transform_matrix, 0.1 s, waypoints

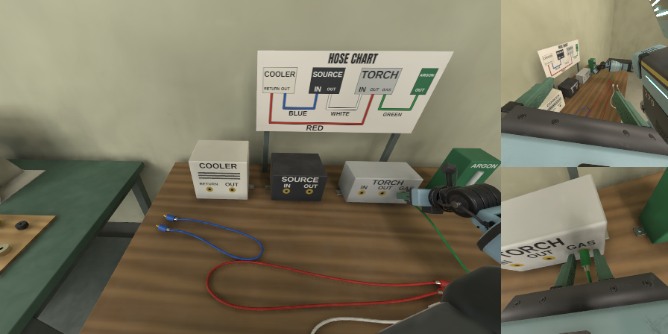R 455 -679 907, 70 -25 -67, -35 -94 -1, 32. L 410 200 1340, 12 -98 -16, -96 -7 -28, 110. Base. Head -19 37. Camera 159 -28 1396, 76 -25 -60, -32 -95 0
right matrix: 0.629 -0.348 0.695 0.455 -0.243 -0.937 -0.249 -0.679 0.738 -0.012 -0.674 0.907; gripper: 0.032
left matrix: -0.266 -0.956 0.121 0.410 -0.184 -0.073 -0.980 0.200 0.946 -0.283 -0.157 1.340; gripper: 0.110
base: 0.000 0.000 0.000
head: -0.323 0.645

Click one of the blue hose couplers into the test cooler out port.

right matrix: 0.623 -0.346 0.701 0.448 -0.240 -0.938 -0.249 -0.677 0.744 -0.013 -0.668 0.913
left matrix: -0.266 -0.957 0.120 0.414 -0.184 -0.072 -0.980 0.197 0.946 -0.283 -0.157 1.335
